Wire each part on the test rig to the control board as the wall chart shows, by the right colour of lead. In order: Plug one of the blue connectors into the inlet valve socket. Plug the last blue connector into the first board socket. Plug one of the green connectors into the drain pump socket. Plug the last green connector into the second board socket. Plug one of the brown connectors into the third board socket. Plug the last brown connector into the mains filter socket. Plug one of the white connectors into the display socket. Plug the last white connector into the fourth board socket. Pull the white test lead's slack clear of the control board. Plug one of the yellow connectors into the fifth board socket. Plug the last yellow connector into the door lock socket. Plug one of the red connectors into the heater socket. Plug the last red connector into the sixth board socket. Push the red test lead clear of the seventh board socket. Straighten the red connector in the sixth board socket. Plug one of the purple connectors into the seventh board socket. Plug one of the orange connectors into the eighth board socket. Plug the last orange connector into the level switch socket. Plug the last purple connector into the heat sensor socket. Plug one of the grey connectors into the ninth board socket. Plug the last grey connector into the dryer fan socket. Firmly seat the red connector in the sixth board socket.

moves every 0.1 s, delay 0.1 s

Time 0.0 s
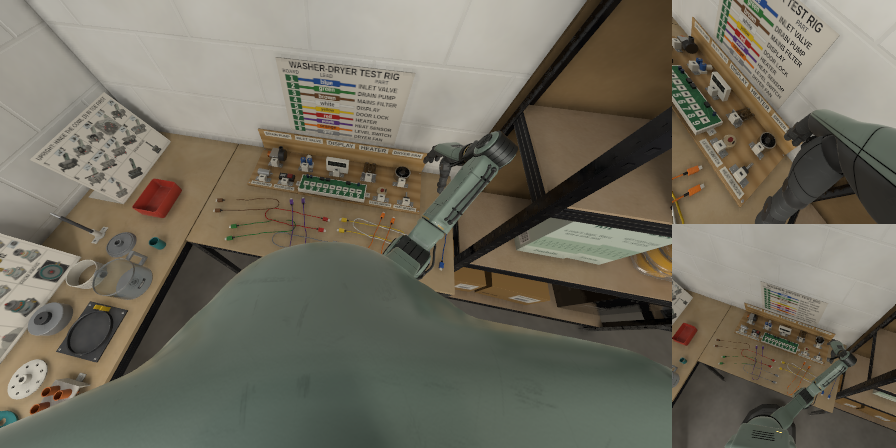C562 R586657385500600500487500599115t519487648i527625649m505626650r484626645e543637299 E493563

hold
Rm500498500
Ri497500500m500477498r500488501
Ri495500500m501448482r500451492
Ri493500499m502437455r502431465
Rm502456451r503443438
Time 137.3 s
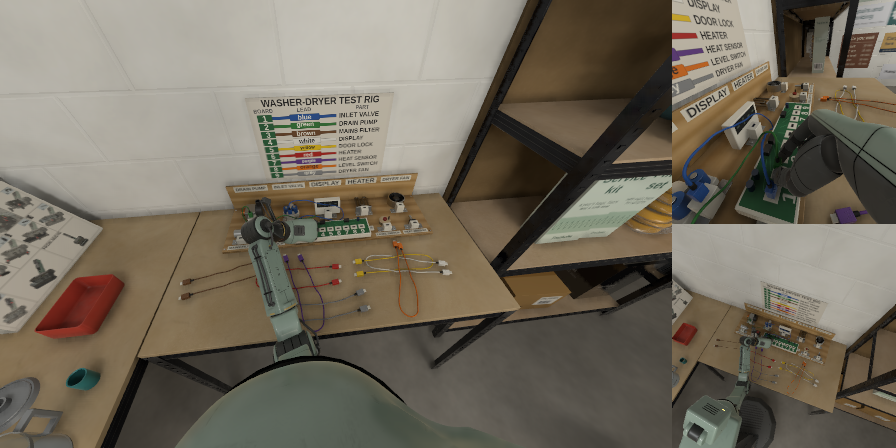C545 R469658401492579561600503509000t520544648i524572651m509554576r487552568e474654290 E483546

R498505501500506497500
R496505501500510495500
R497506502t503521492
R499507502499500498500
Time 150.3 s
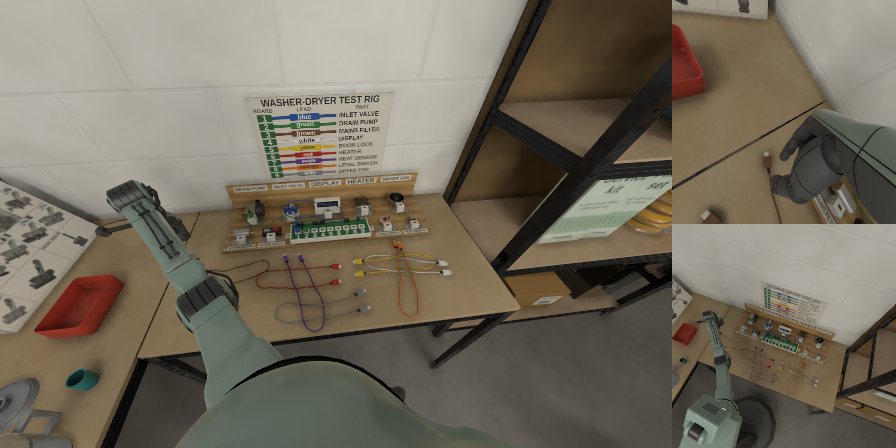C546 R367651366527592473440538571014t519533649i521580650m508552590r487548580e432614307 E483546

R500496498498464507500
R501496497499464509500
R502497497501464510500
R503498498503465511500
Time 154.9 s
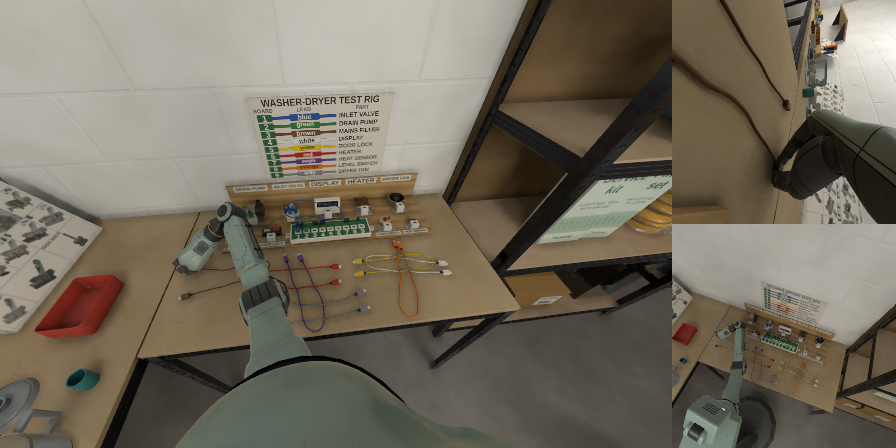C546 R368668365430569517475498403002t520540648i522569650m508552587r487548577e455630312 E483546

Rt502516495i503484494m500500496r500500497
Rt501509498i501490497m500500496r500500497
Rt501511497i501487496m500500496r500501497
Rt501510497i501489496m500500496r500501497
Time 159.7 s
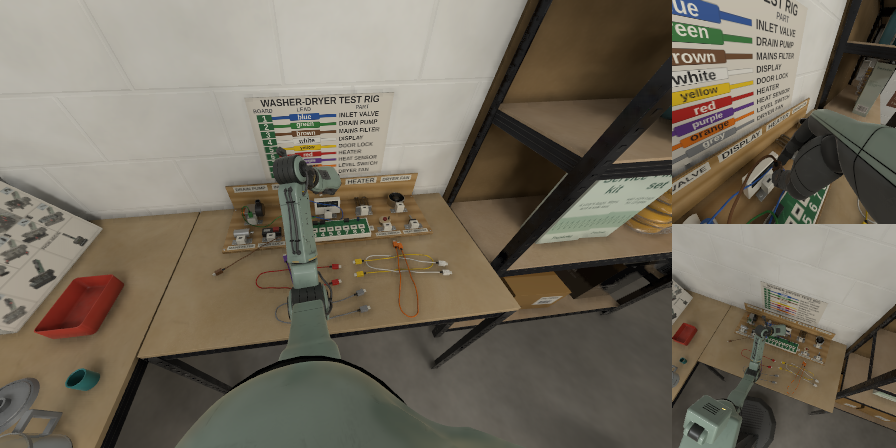C546 R487623415483585550593497536002t520541648i522569650m508554576r487552567e481640311 E483546

R505520468517530510500
R497528463514523507500
R486535461507513503500
R479539463501503501500
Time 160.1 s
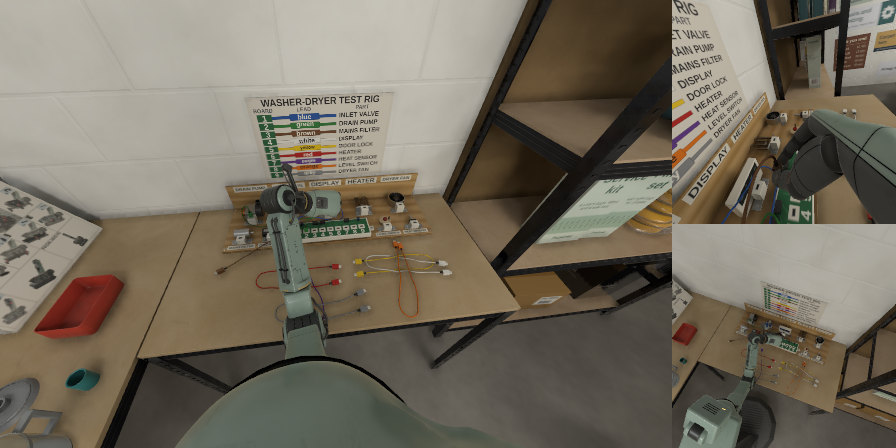C546 R488632401497569572600506499002t520541648i522569650m508554576r487552567e478652294 E483546

R475539467497496499500t505523491i504478491
R478536478495494498500
R485529493496496499500t504520493i502481492
R492522504t503517494i500482493
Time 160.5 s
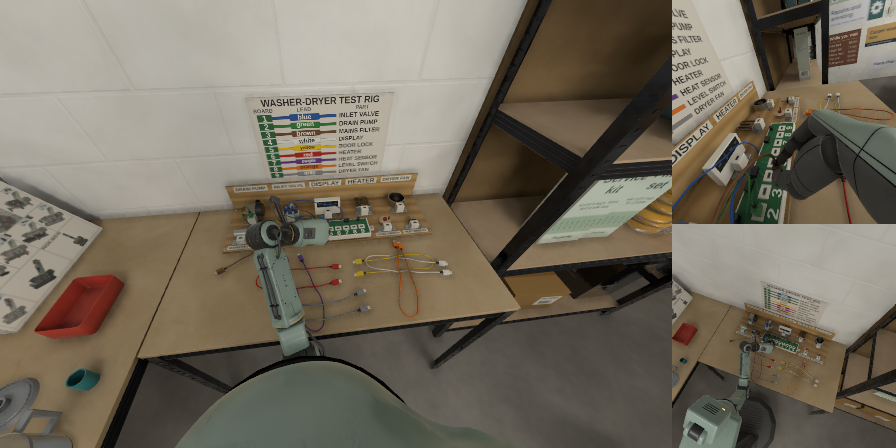C546 R479648390495571570600505502001t521541648i525569650m508554576r487552567e479659281 E483546

R496515507498499500500t503510497i499490496m500501499
R498508505t503509498
Ri501490497
hold
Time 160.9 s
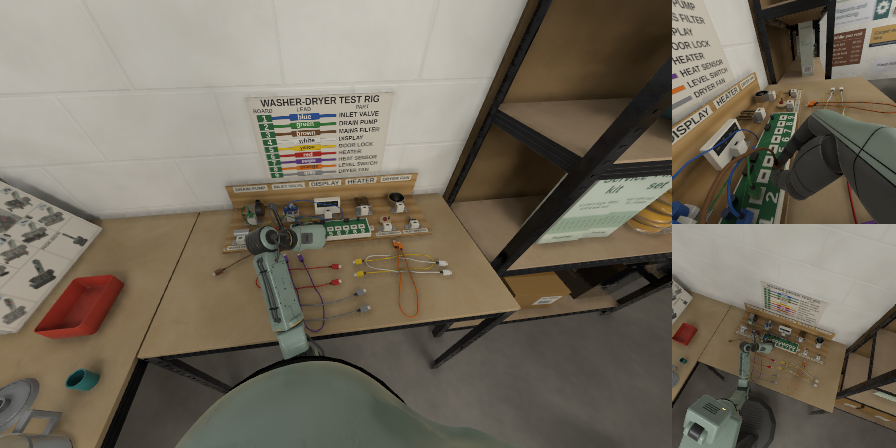C546 R478653392495573569600504503003t522540648i522570650m508555575r487552567e479659281 E483546

Rt501510497i501491497
Ri501490497
hold
hold
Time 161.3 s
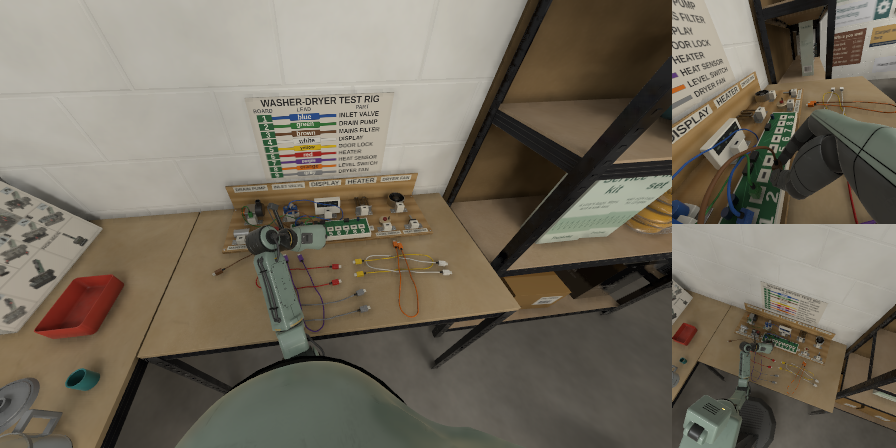C546 R478653392494573569600505503003t522540648i521570650m508555575r487552567e479659281 E483546

R500500506501499499500
R499500512501498498500
R499501515501497496500
R499502515501496495500
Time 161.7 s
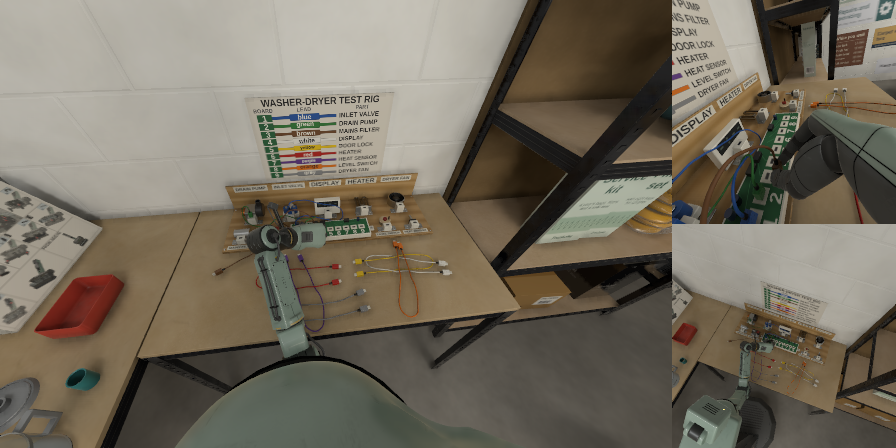C546 R477653395495572569600502505003t522540648i521570650m508555575r487552567e478658283 E483546

R499503513502496496500t500511497i502488496
R500504509502497497500t500513496i502486495m500499501
R500505505t500511497i502487496
R500505502t500509497i501490497
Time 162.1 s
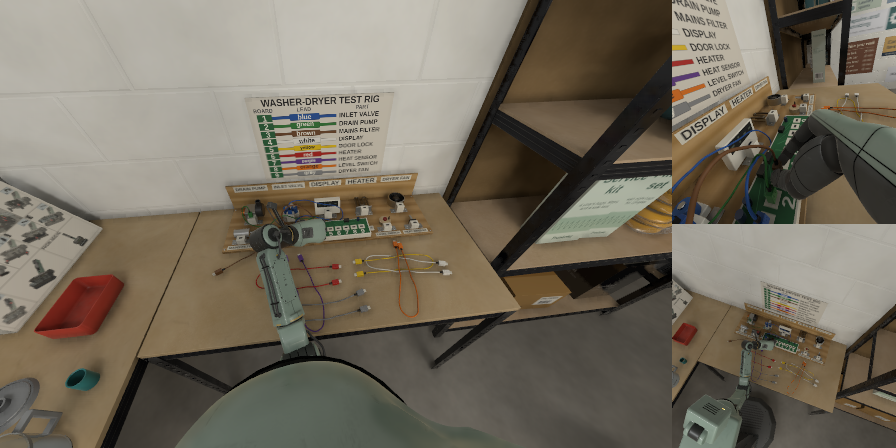C546 R477655400495571570599496510003t521541648i521570650m508554576r487552567e479658283 E483546

R500505501
R500505500
R499505500
R499505500
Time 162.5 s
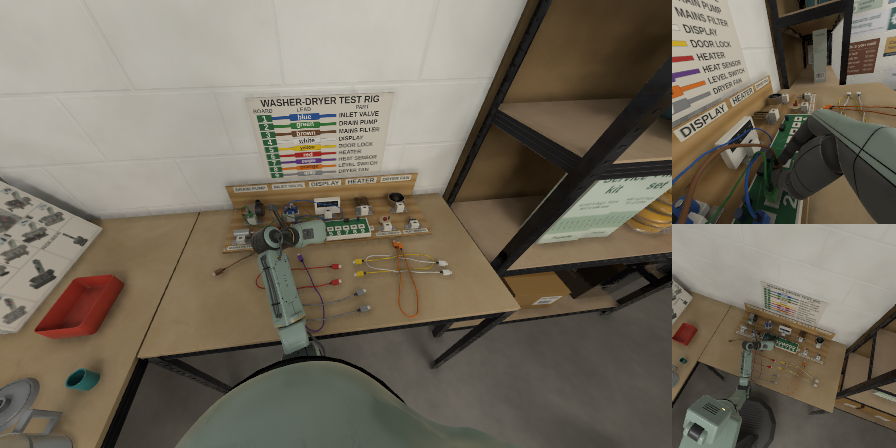C546 R477657401495571570599496510002t521541648i521571650m508554576r487552567e479658283 E483546

R499505500t500511497i502486496
R499505500t501514496i503484494
Rt500516495i503481493
Rt501519494i504479492
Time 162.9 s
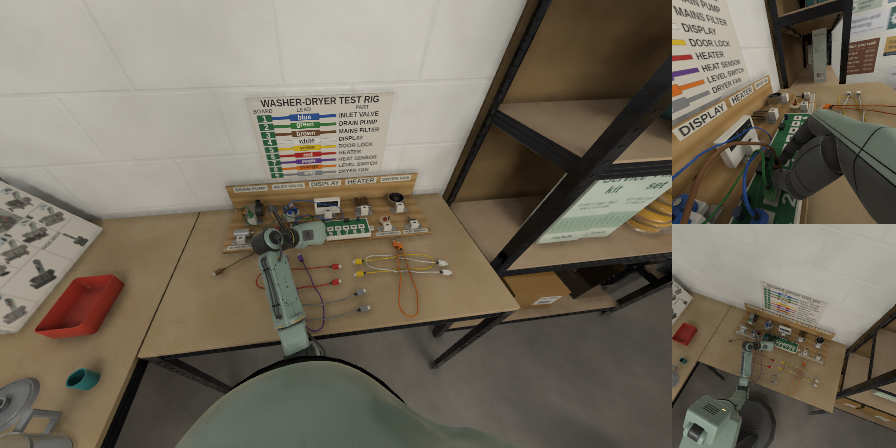C545 R477658401495571571599496510002t521541648i522570650m508554576r487552567e479658282 E483546

Rt501521493i504478491
Rt501522492i504476490
hold
hold
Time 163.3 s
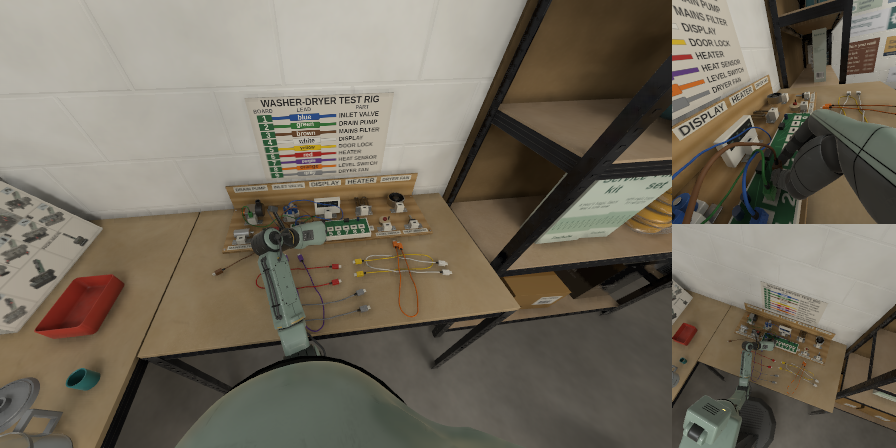C545 R477658401495571571599496510002t521541648i521570650m508554576r487552567e479658282 E483546

hold
R499503502497501499500
R499503503494502498500
R499504503495500499500
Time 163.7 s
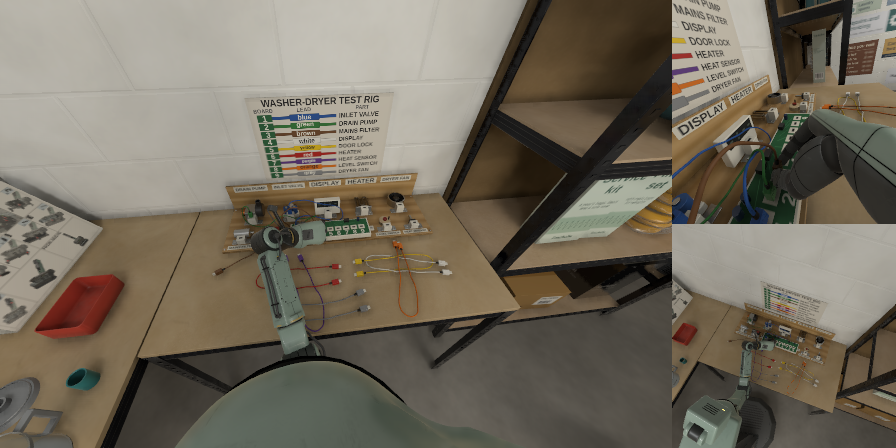C545 R477657401497573568599495509001t521541648i521570650m508554576r487552567e478657285 E483546

R499506502498498500500
R500508501499496500500
R500511502499495499500
R500512502499495500500
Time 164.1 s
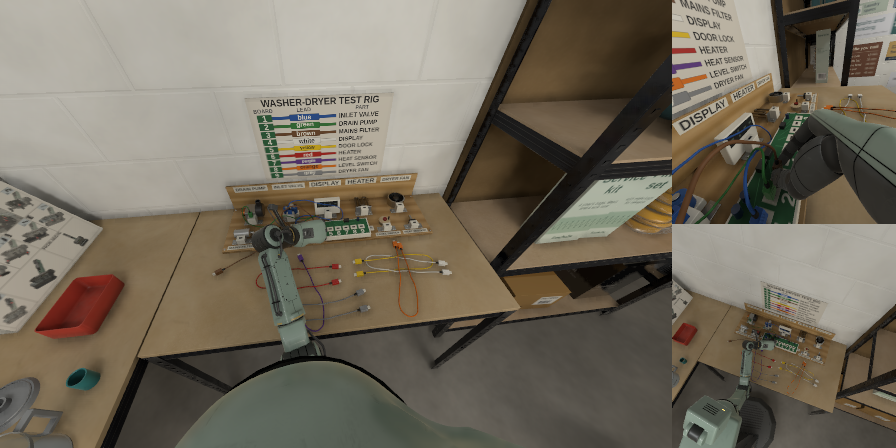C545 R477658402494574567599495514001t522542648i521570650m508554576r487552567e479658284 E483546

R500513502499496500500
R500510502
R500511502
Rt499521492
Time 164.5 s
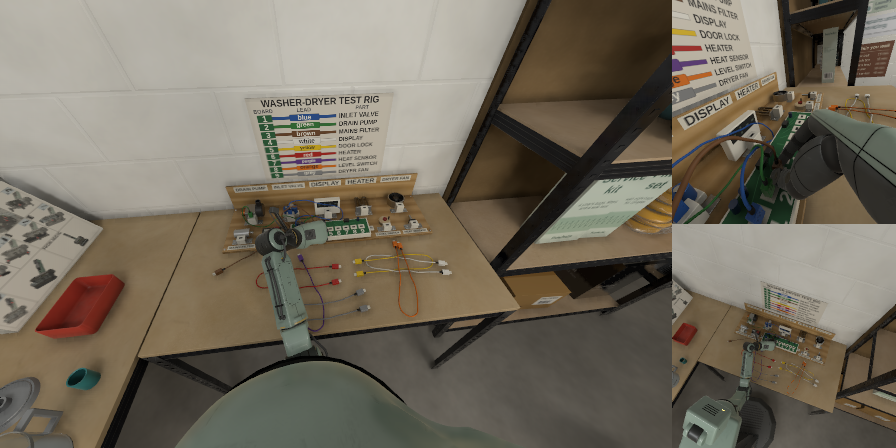C545 R477659402492573568598495517001t522541648i521570650m508554576r487552567e480659283 E483546

R500510502t500521492
R500506502
R500502501
R499500501
R500498501
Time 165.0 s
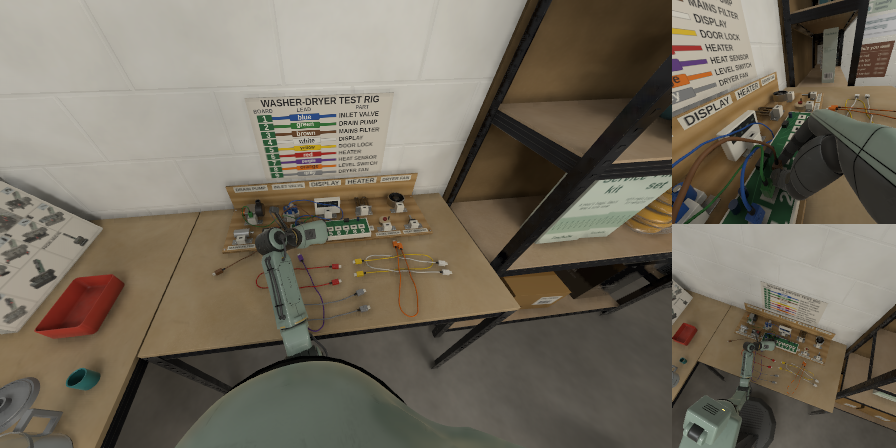C546 R477659401492574567598495517002t521541648i521570650m508554576r487552567e480658282 E483546

hold
Rt502519494i504479492
Rt501512496i502486495m500501499
Rt501510497i502488496
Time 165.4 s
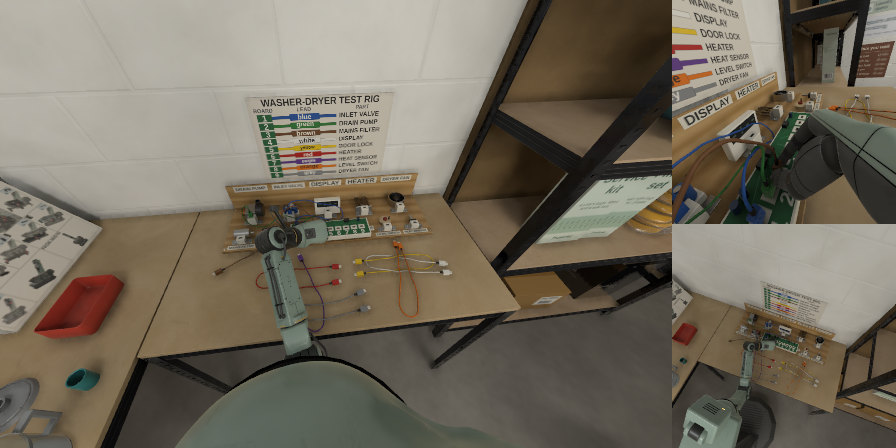C546 R477659401492574566598495517002t521541648i522570650m508554576r487552567e480658282 E483546

Rt501513496i502486495
Rt501510497i502488496
Rt501514496i502485495
R499502500t502517495i503482494
R499504500t502514496i503486495
R500504500t501504499i501495498
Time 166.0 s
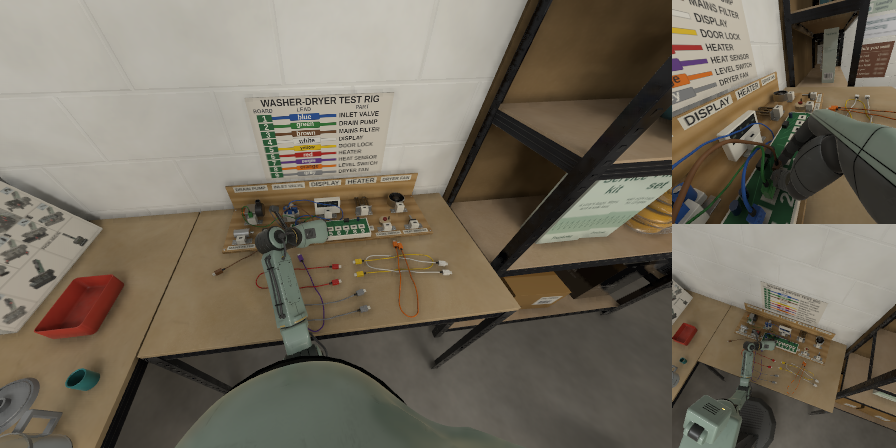C546 R477659401492574567598495517002t521541648i521570650m508555575r487552567e480658282 E483546

R500504501499499500500t500499500i500499500
R501504501499498500500t499499500i499500500
R501503500499498500500t499499500
R502502500499497500500t499498500i500500499
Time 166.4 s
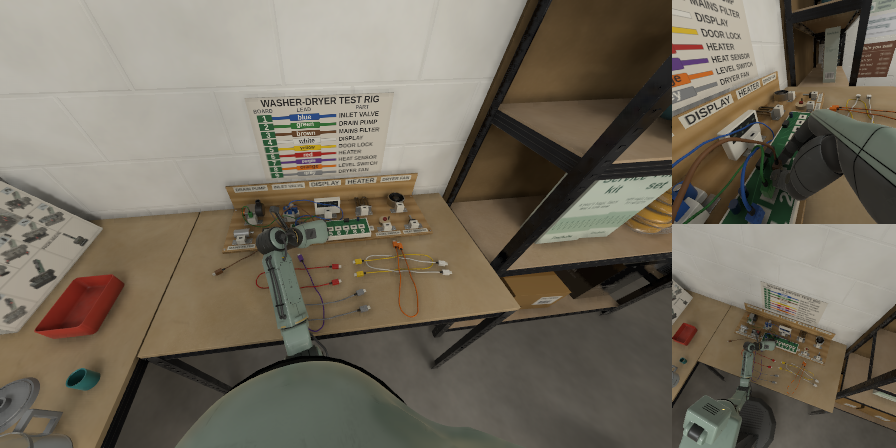C546 R477659401490574566598495519004t522540648i521572651m508555575r487552567e481659282 E483546

R502501500500497500500t499497500i500502499
R501500500t499497500
hold
Rt499498500
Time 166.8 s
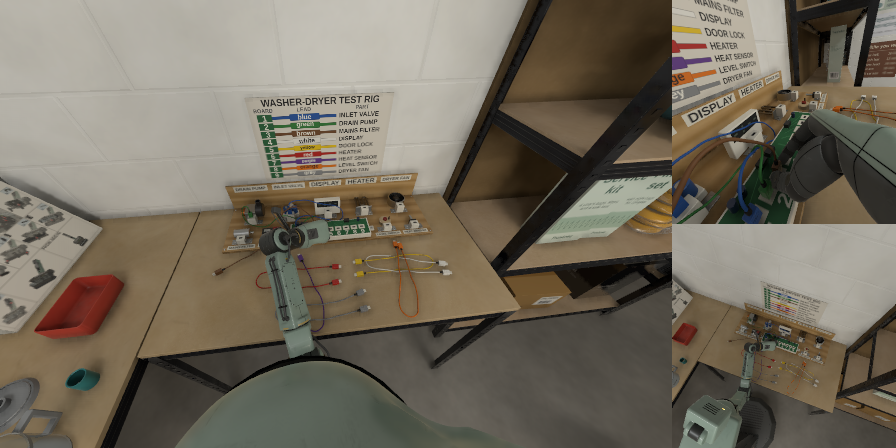C546 R478659401488574566597495522008t521537648i521573650m508555575r487552567e482659281 E483546

Rt499498500
R500499499
R498490493
R494479485500498499500t499498500
R484472478499489498500m500500501r500500501
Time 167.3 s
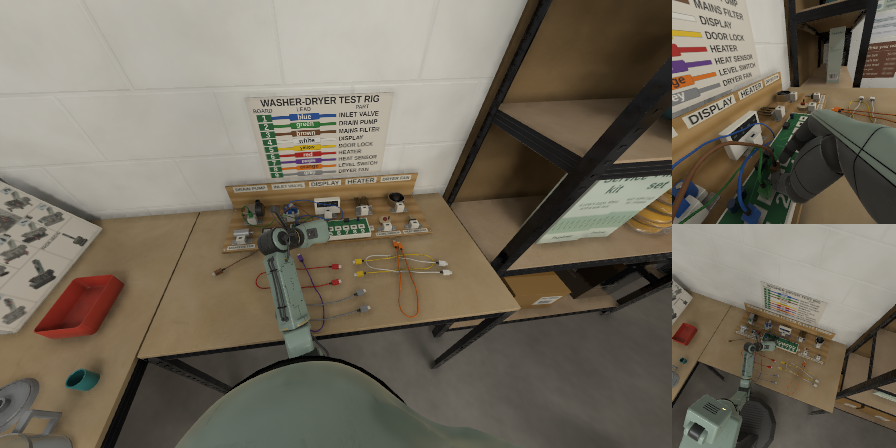C546 R477655398488574566597495523009t520536648i521573650m508555575r487552567e481659280 E483546

R473472474498479498500t499501501i499502501m500500502r500498506
R464478474498471497500m500499506
R458485477497466496500t499498501i499505500m500498510r500499506
R455492480497464496500t500497500m500499505r500499506
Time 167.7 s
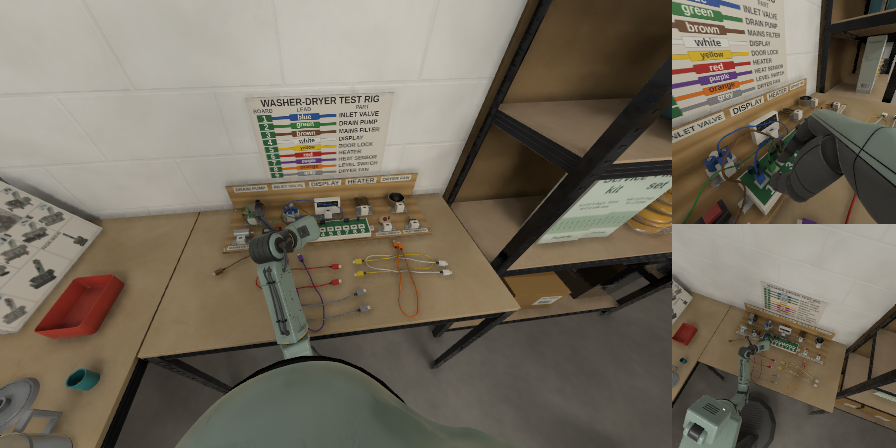C546 R461645386468578554580492560010t519536649i521577650m508553581r487550573e482662274 E483546

R453495483497463496500t500497500m500498505r500499506
R453498484497463496500m500499504r500499504
R453500485497463496500t500499500i500501500m500499504r500499502
R453503486497463497500m500500503
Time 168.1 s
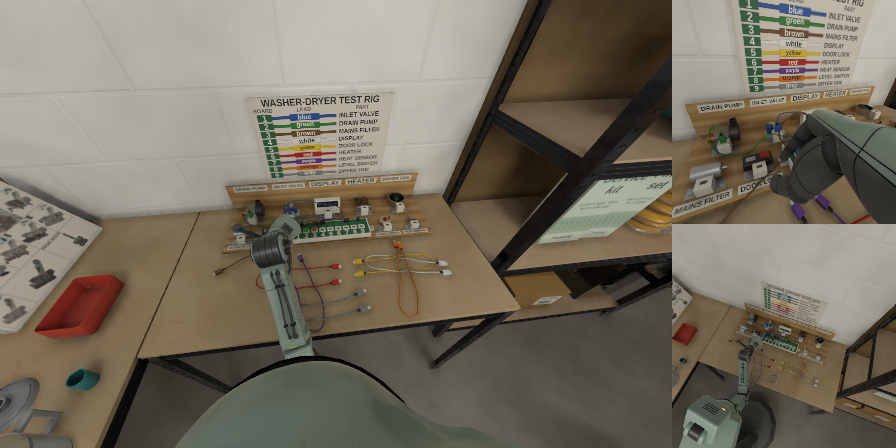C546 R440644378451583527536491593013t519533648i520580650m508551587r487549579e483661275 E483546

R453505488497463497500m500501502
R453507489497464497500
R453509489497464497500
R455514489497464497500
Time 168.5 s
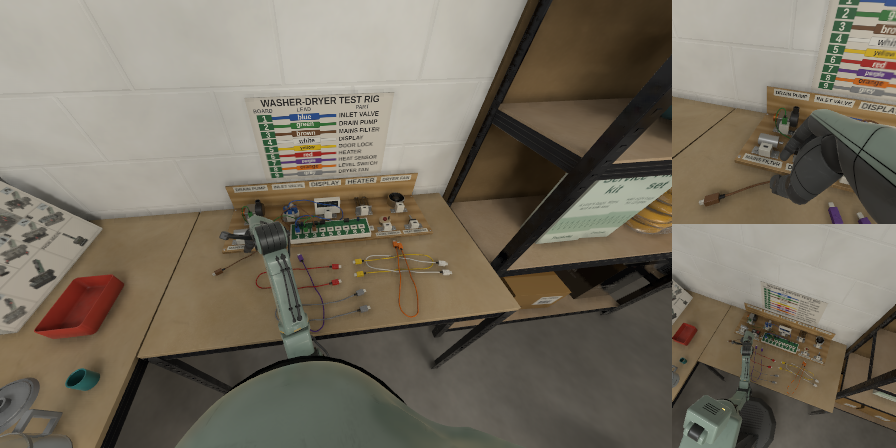C546 R419648371450587496482495598014t519533648i520580650m508552589r487548579e480658283 E483546

R457517490497465497500
R465519492498470497500
R475520495498478498500
R486518497499488500500
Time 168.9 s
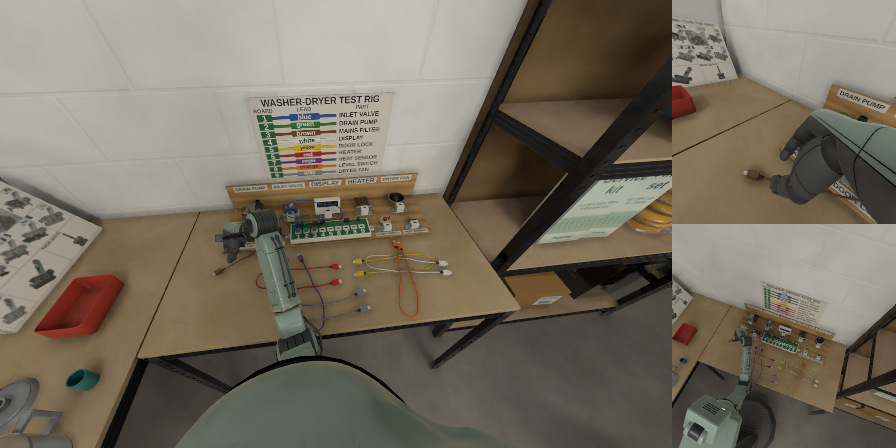C546 R404656366462589473442500581014t519533648i520580650m508552589r487548579e475653292 E483546

R494514498
R498508499
R500503500
hold
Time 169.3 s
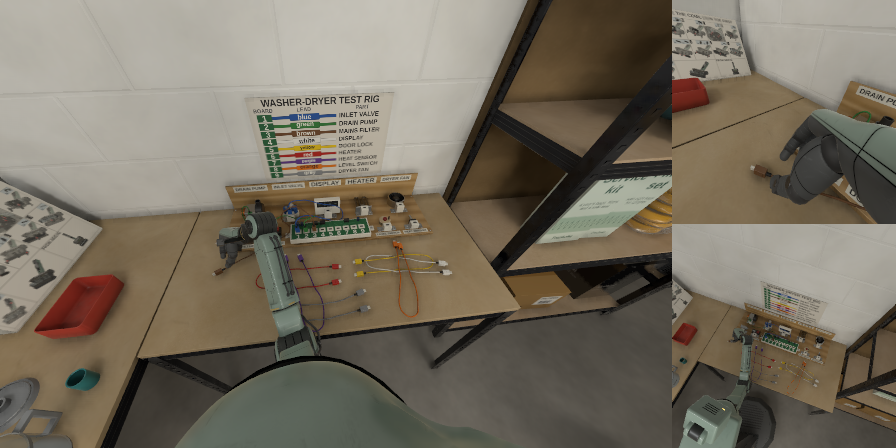C546 R403660366463588472439500579014t519533648i520580650m508552589r487548579e475653291 E483546

hold
hold
R493504494500501500500
R485509489
R484513488500501500500
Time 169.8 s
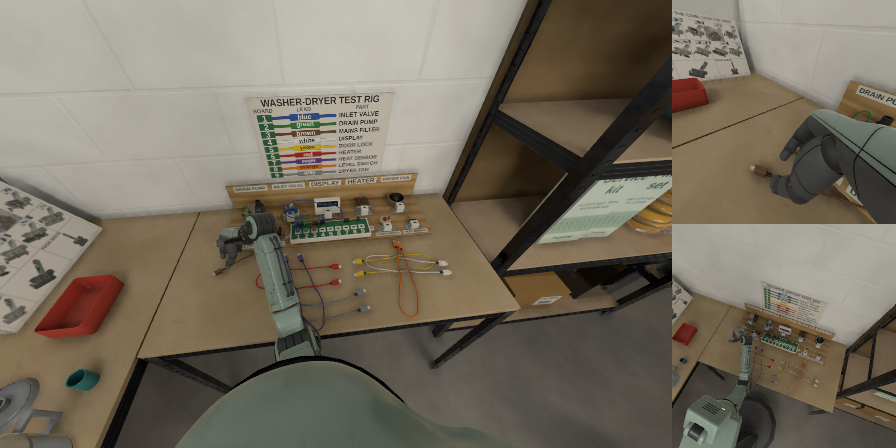C546 R400661364462588472440500580014t519533648i520580650m508552589r487548579e474654289 E483546

R487515490
R493514494
R497510497
R499505499
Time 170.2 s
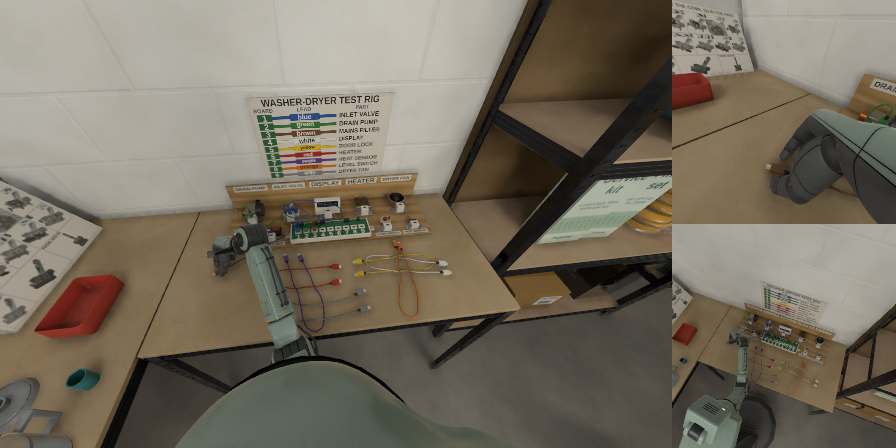C546 R396667361462588472440500580014t519533648i520580650m508552589r487548579e474656285 E483546

hold
Rt500501500i500499500
Ri500498500
Rt500505499i500495499m500500499r500500499
Rt501509498i501491498m500500496r500500496
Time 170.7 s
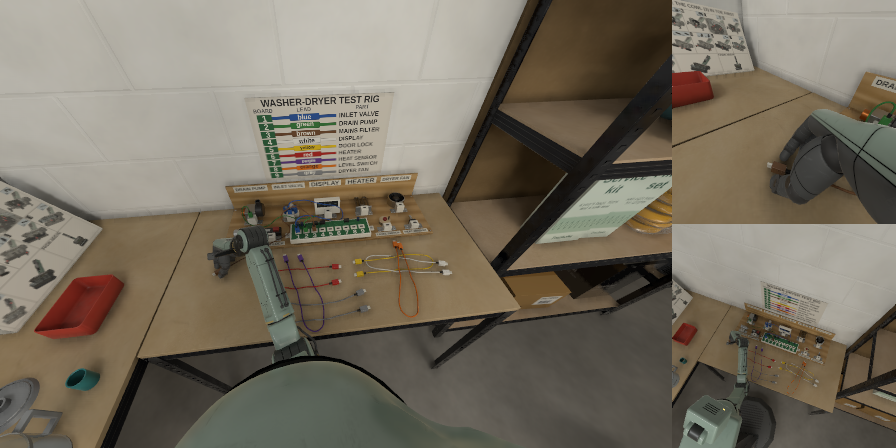C546 R396668361462588472440500580012t520534648i521578650m508552589r487548579e474656285 E483546

Rt500510498i501491498
Rt500507499m500500496r500500496
Rt500501500i500499500m500500496r500500497
Rt500503499i500497499m500500496r500500497
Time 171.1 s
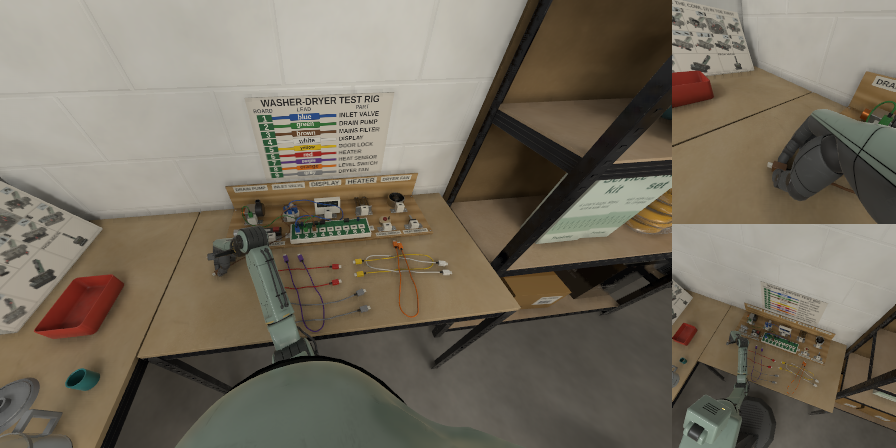C546 R396668361462588472440500580001t520542647i522571648m508552584r487548574e474656285 E483546

Rm500500496r500501497
Rt501505499i501496499m500500496r500501497
Rm500500496r500501497
Rm500501497r500501497
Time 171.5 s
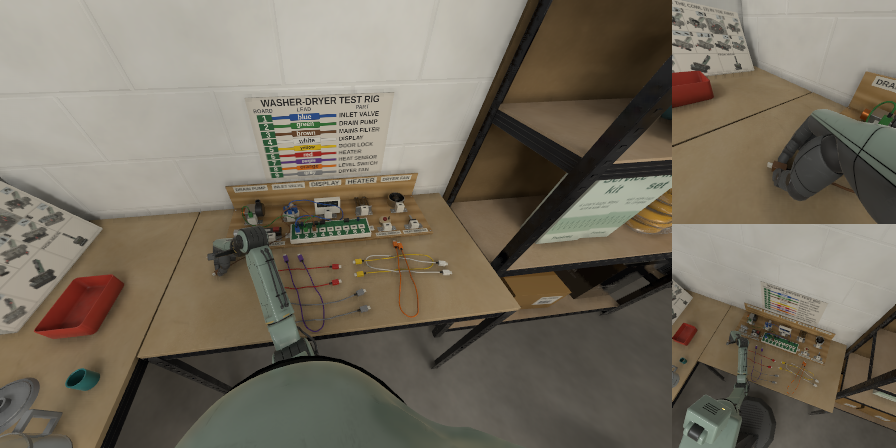C546 R396668361462588472440500580000t520543647i522570648m509552578r487549570e474656285 E483546

Ri500495499m500501498
R500499500500501500500t500504499m500501498r500501498
R498494502500505500500r500502499
R496489505500510500500t500505499i501494498
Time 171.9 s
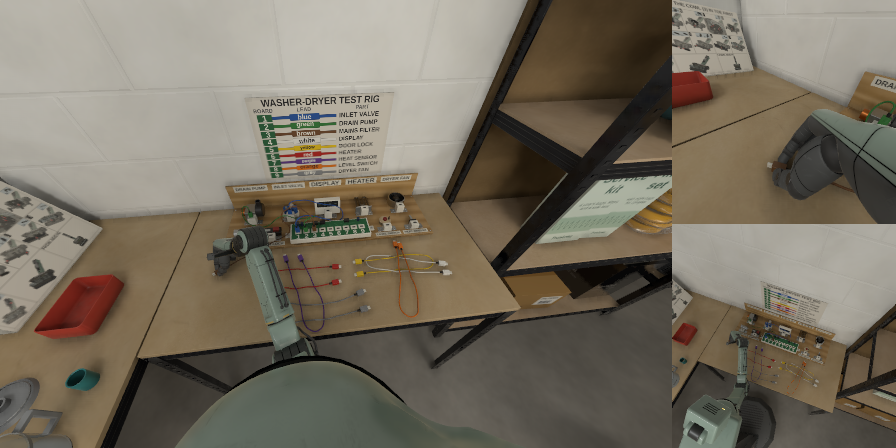C546 R395667361461588473443500582000t520543647i522570649m509554575r487551567e474656285 E483546

R492488509500518500500
R488491511500525499500
R487495513500530499500t501506499i501495499
R486497514500532500500
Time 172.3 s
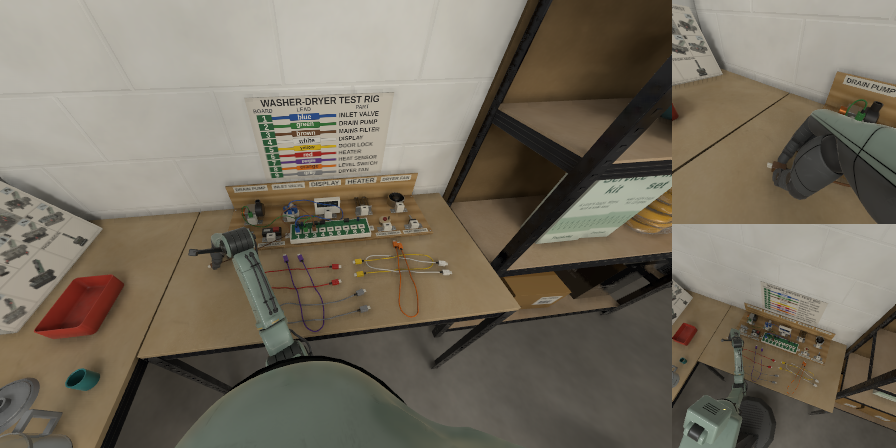C546 R391663367455588488475501597000t520543647i522570649m509554575r487552567e470656283 E483546

R485499514501532500500i501494499
R485500514501532500500
R484500514501532499500t501507498i501492498
R484501514500532499500
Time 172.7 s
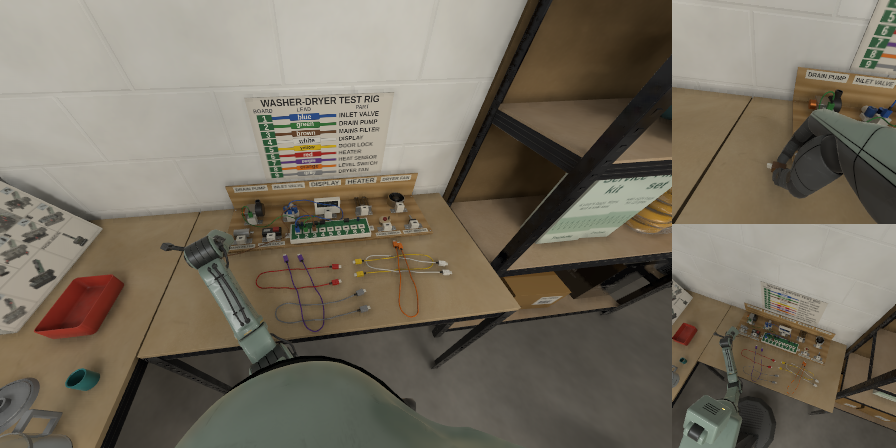C546 R384663374454588510523501597000t520543648i522570649m509554575r487552567e460653281 E483546

R484503514501530499500
R486506513501527499500
R490509508500520500500
R495511504500511500500
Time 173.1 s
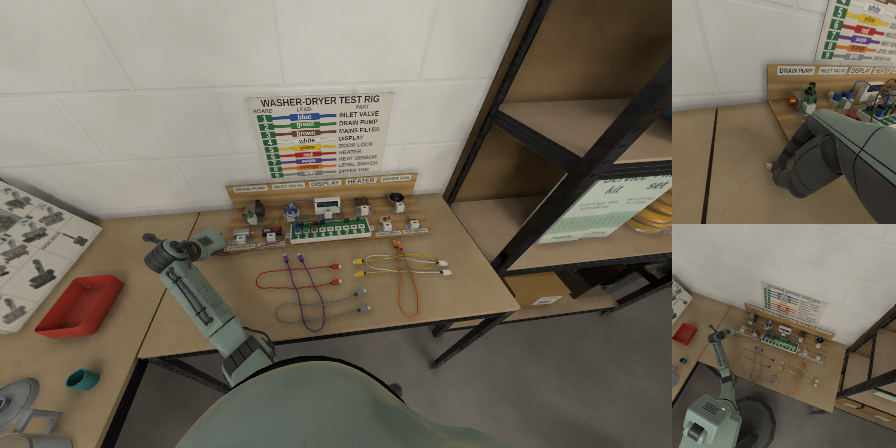C546 R379665380461588527558501581000t520543648i522570649m509554575r487552567e448646284 E483546

R498508502
R500502501500501499500
hold
hold
